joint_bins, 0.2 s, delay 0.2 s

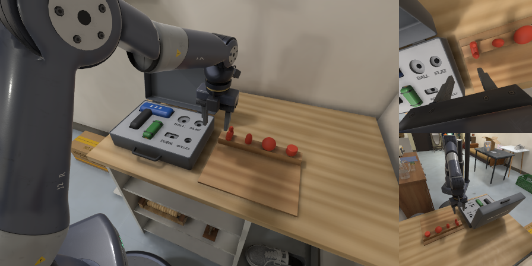R joints -25 41 67 1 72 -15, 536 229 116, -1 1 -100, 64 -77 -1, 57. Torso joints 387. Camera 279 -179 517, 32 66 -67, 89 -46 -3

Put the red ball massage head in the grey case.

142 142 103 128 138 114 133 128
